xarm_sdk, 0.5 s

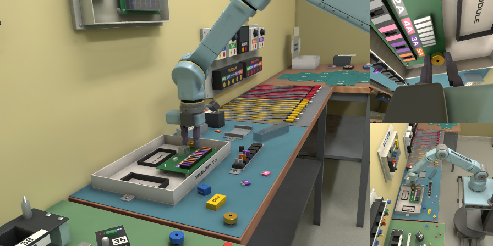R 643 59 32, 0 0 -100, 100 -2 0, 23. Base. Camera 230 855 342, 47 -84 -27, -88 -47 -6
arm.set_servo_cartesian([643.3, 59.4, 32.4, 180.0, 0.2, 88.7])
arm.set_gripper_position(273)
base.move(0.0, 0.0, 0.0)

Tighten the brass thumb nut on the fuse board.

arm.set_servo_cartesian([643.9, 60.9, 32.4, 179.9, -0.1, 78.0])
arm.set_gripper_position(221)
